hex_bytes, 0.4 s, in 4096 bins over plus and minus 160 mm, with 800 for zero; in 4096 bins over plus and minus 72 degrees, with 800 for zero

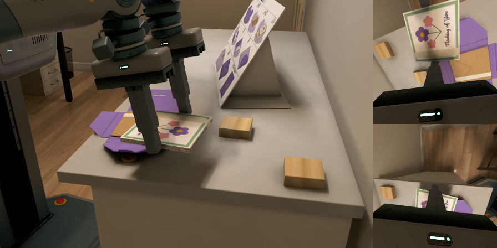R -64 320 577, 20 98 -8, -92 21 33, 0. L -8 320 731, 19 98 -6, -92 20 34, 0. Base. Camera 1224, -1 44 90, 100 2 0

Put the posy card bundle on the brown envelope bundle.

7FE8047FB800800800FF07FE8047FB800800800FF577780D81F
